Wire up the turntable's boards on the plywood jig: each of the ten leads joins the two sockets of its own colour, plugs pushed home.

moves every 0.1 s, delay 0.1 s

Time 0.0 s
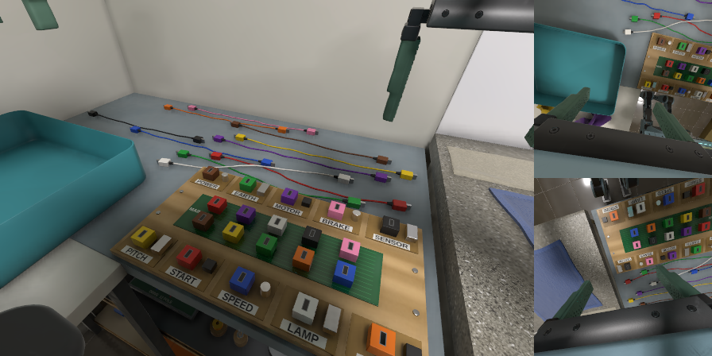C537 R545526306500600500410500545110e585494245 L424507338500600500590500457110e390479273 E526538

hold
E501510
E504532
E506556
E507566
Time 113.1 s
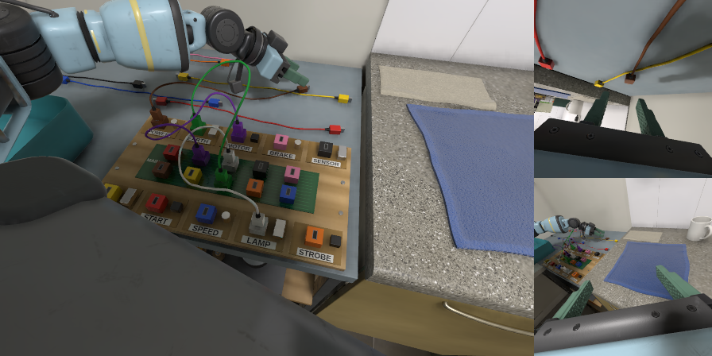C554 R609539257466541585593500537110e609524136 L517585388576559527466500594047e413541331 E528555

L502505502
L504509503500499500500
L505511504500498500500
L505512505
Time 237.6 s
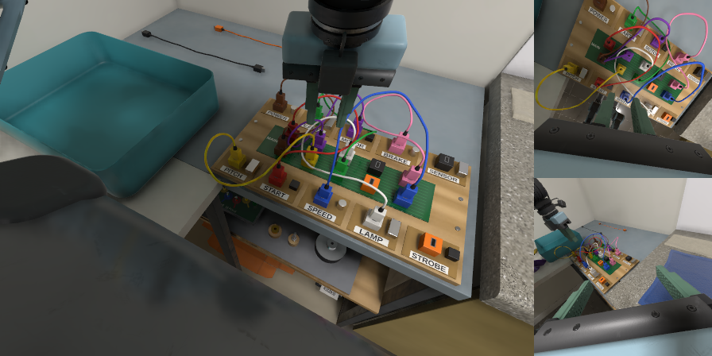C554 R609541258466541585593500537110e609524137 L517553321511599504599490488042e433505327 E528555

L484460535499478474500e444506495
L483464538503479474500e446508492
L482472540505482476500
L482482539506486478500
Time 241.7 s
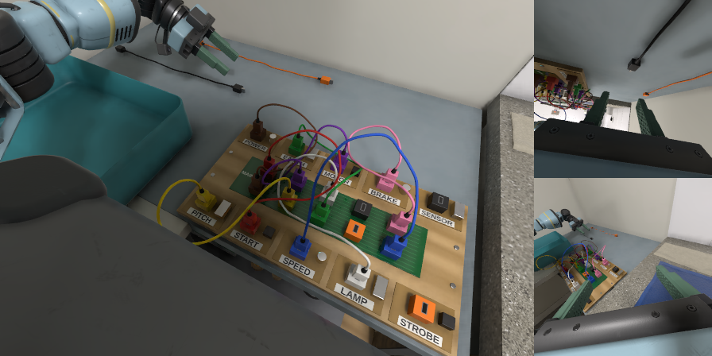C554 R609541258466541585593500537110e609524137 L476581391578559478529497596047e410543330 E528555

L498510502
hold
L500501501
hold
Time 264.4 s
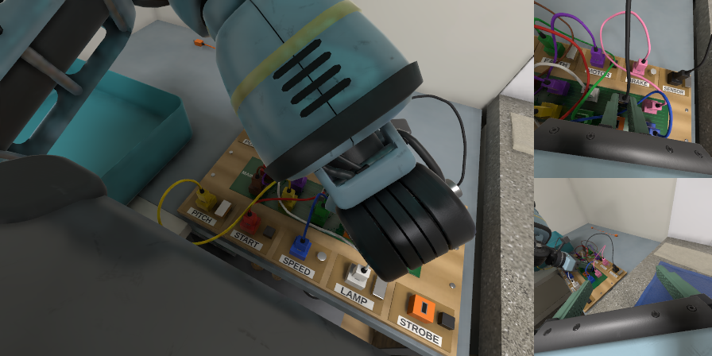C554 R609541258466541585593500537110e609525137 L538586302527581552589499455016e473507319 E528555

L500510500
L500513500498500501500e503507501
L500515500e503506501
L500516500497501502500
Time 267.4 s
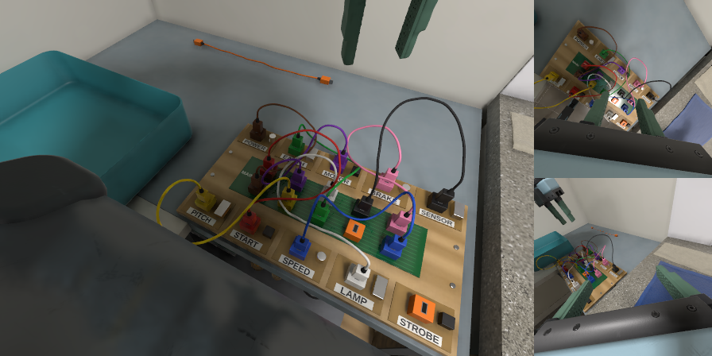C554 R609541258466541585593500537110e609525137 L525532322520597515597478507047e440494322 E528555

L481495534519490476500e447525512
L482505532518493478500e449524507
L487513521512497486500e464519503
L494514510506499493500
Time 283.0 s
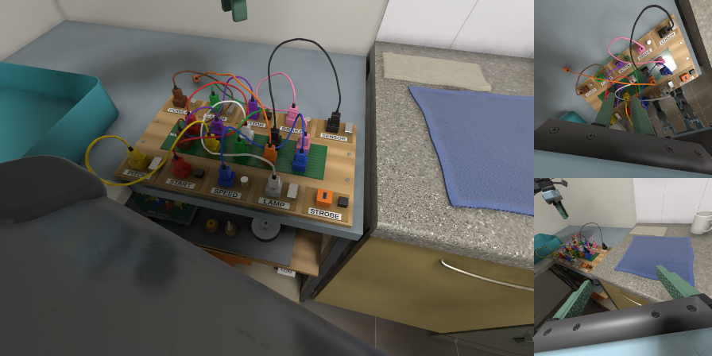C554 R609540257466541585593500537110e609525137 L482537360501600499536499407037e418508326 E528555

L464496548500535501500
L463509547501536501500e497506502
L463520546501537501500
L464530542501537502500
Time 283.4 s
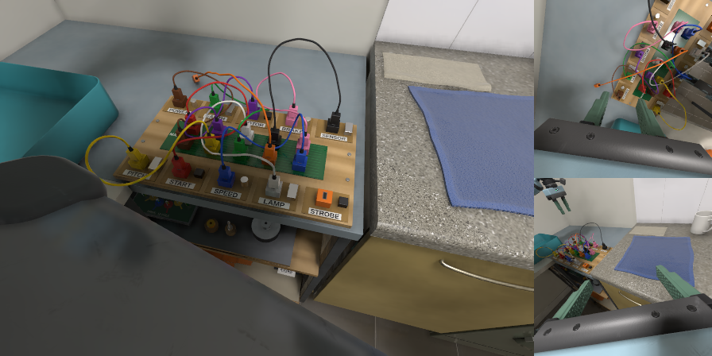C554 R609540257466541585593500537110e609525137 L468538377501600499491499400047e417510327 E528555

L468539538502537503500
L473546533504536507500
L478551527507535510500e489520502
L483554520510533511500e481519499
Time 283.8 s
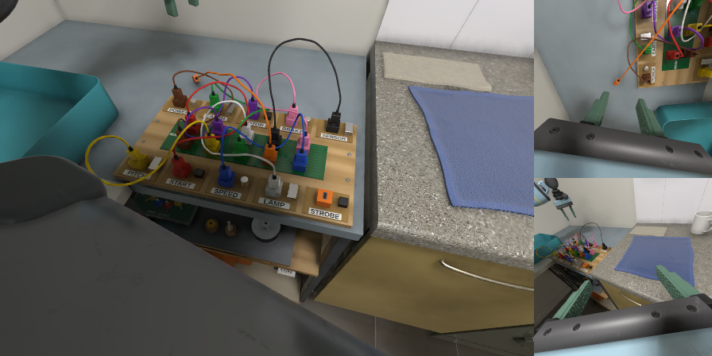C554 R609540257466541585593500537110e609525137 L454558393493600505436500423047e415520329 E528555

L487554515511530510500e477521497
L491549510510522508500e480518496
L496540506508513505500e485515497
L498531503505506503500
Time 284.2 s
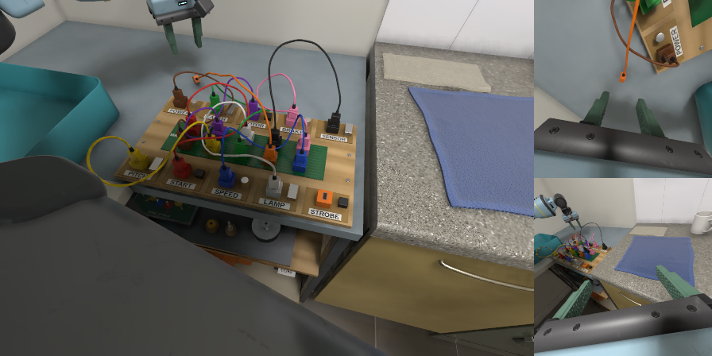C554 R609541257466541585593500537110e609525137 L449577398486597521415500447047e408526328 E528555

L499521502503502501500
L500515501502500501500
L500512500
hold
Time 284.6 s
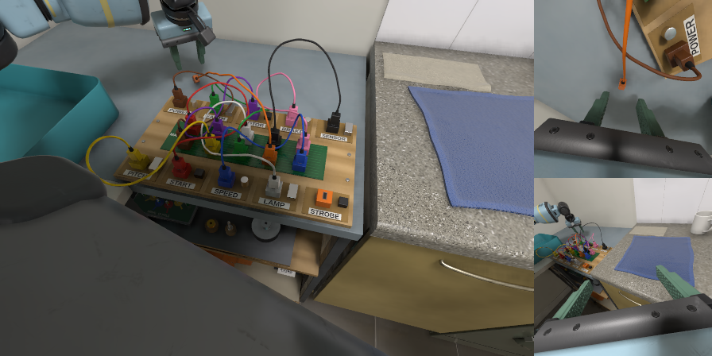C554 R609540257466541585593500537110e609525137 L449586398485595526414500450047e406531328 E528555

L500502500
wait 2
L501503500500500500485
L501507501500499500500
L502511502
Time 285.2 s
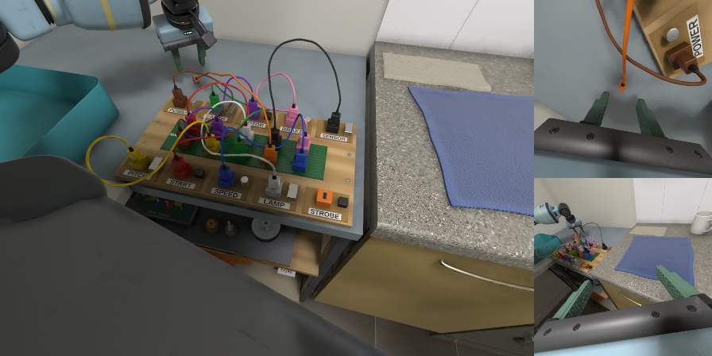C554 R609540257466541585593500537110e609525137 L449587398485595526414500449041e406531328 E528555

L502513502499499499500
L501514502
L500515502
L500511501
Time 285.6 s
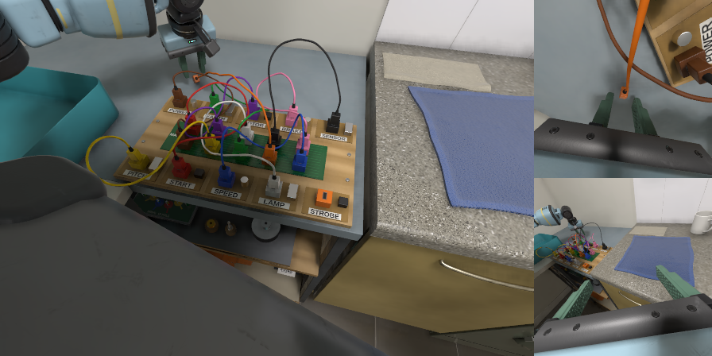C554 R609540257466541585593500537110e609525137 L450593399485596525414500448032e407534329 E528555

L499507500
hold
hold
hold
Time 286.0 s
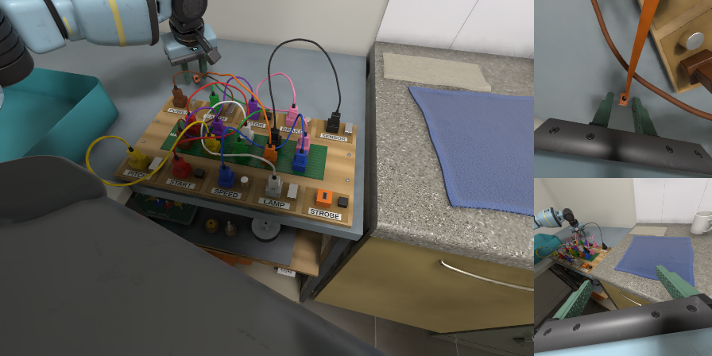C554 R609540257466541585593500537110e609525137 L449596399485596525414500448032e407535329 E528555

L500500501500500500467
hold
hold
hold
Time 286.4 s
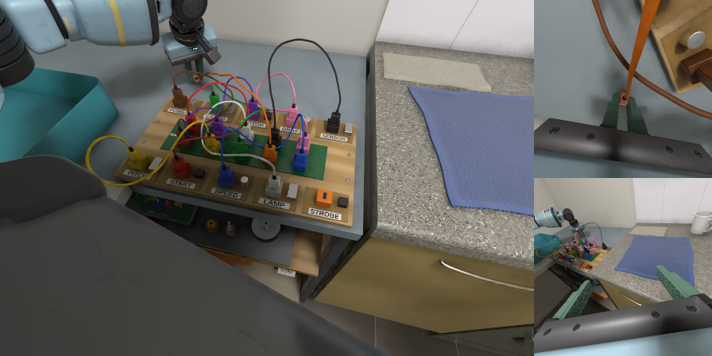C554 R609540257466541585593500537110e609525137 L449596400485596525414500448012e407535329 E528555

hold
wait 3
L501485499497500499500
L502468497494500497500e503484500
L504451494490498494500
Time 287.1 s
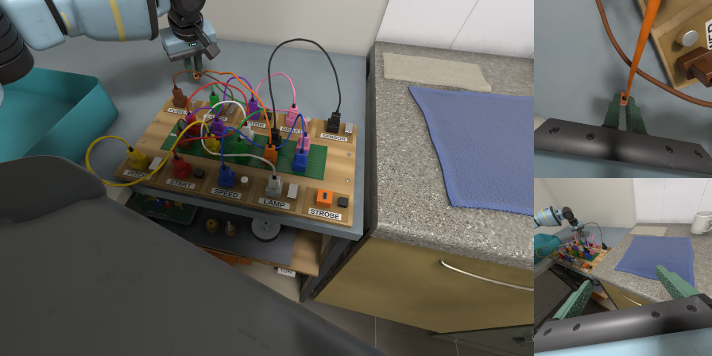C554 R609540257466541585593500537110e609525137 L450589399487597521414500448011e408532329 E528555

L507441489486496492500
L512439482486494491500
L516442475489492493500
L521449467493490496500e503477496
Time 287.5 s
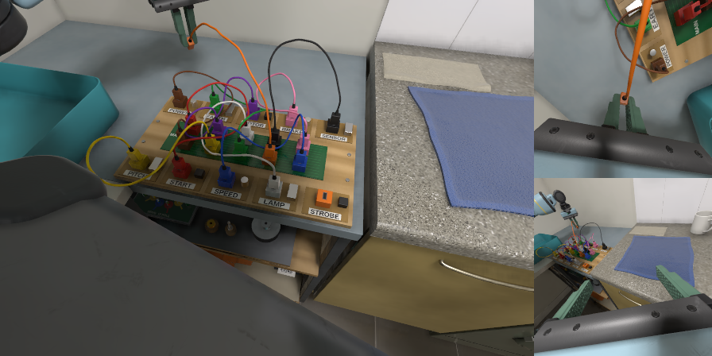C554 R609541258466541585593500537110e609525137 L455564392498600503419500441011e412523329 E528555

L525456460497490498500
L527465453500490499500
L529473449500489500500
L530481446500489500500
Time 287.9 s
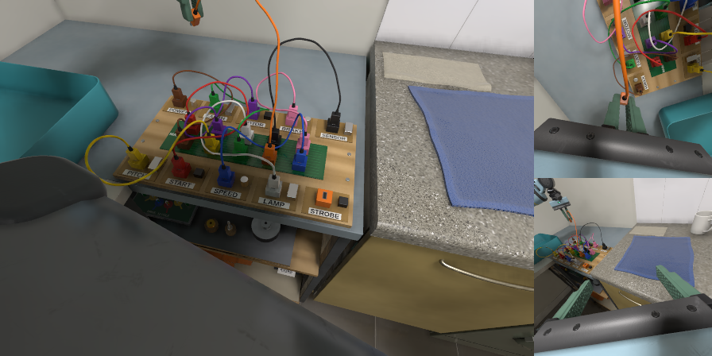C554 R609540257466541585593500537110e609525137 L465549376500600501428501431011e410517327 E528555

L531486444500490500500e499488496
L531491443500490500500
L532493442499490499500
L533495443499490499500
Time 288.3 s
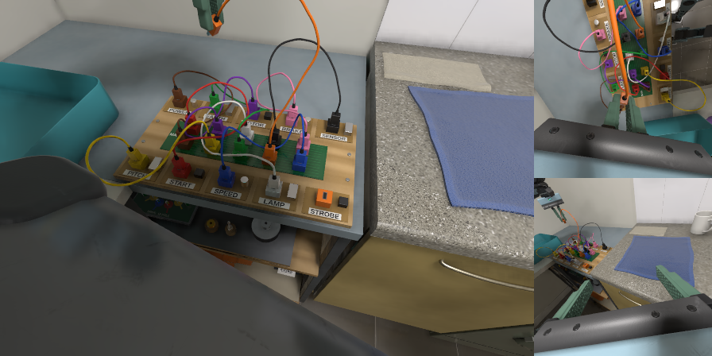C554 R609540257466541585593500537110e609525137 L480543349500600500440500420011e411511326 E528555

L535496443500489499500e519485500
L538498444500489499500e525483500
L540501447499490499500e532483500
L543507451499490499500
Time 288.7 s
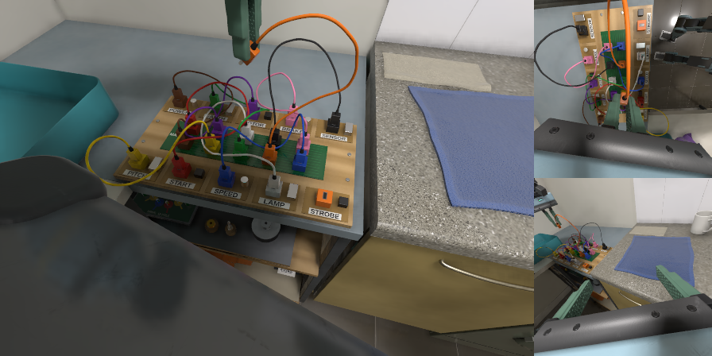C554 R609540257466541585593500537110e609525137 L496541325500600500453500412011e422504326 E528555

L546515456499490497500
L545528464495490489500
L541539474492491480500e505521509
L532550484490491473500e482536512
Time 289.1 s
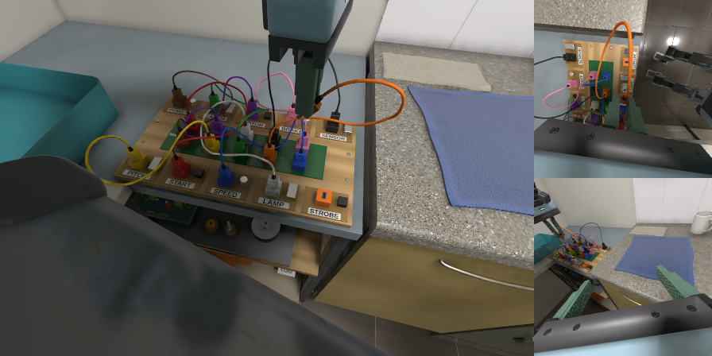C554 R609540257466541585593500537110e609525137 L514552310513599495467500406011e432507328 E528555

L523554491490491470500e467547512
L514547495492494475500e468544508
L507535497495497482500
L503526498497499489500
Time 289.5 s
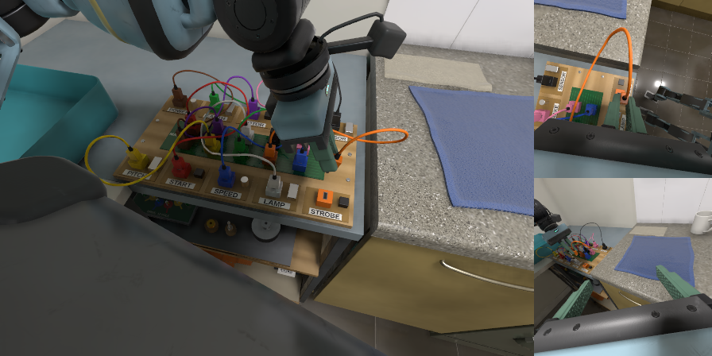C554 R609540257466541585593500537110e609525136 L521571306547588488477499403011e421523331 E528555

L502519499498500493500
L501517500498500494500
L501517501499500495500
L501514500499500496500
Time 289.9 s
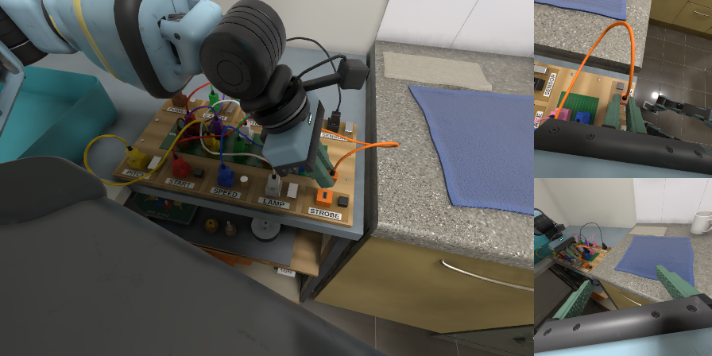C554 R609540257466541585593500537110e609525136 L521578306554583486477499403011e418529331 E528555

L501510500499500497500
L500505500
hold
hold
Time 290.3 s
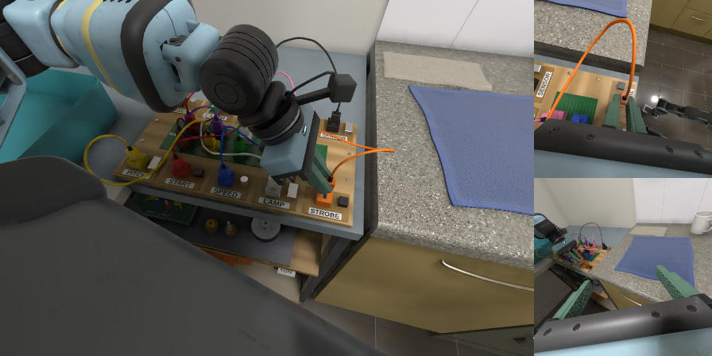C554 R609540257466541585593500537110e609525136 L522581306557581486477499403011e416533331 E528555

L500503500500500499500
L501505501500499499500
L501508502
L502508501500499499500
L501509500e499502500
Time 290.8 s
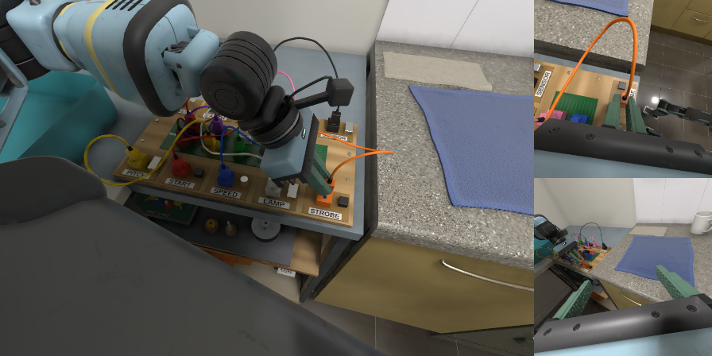C554 R609540257466541585593500537110e609525137 L522584307558580486478499402011e416535331 E528555

L500509500
L500510500500500501500
L500512500500500502500
L500511500500500502500
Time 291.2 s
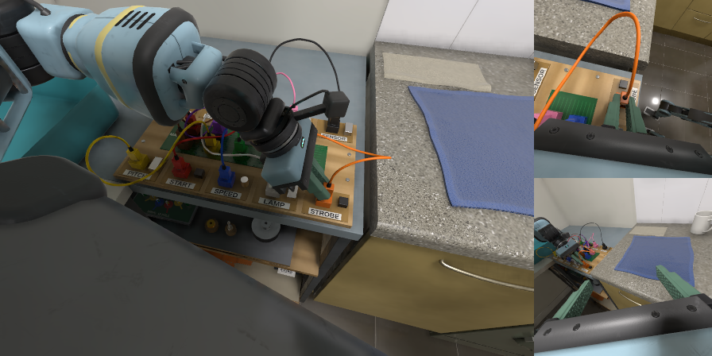C554 R609540257466541585593500537110e609525137 L522588307558580487479499402011e417536332 E528555

L500511500500500502500
L500510500
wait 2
L500510500500500502500
L500511500
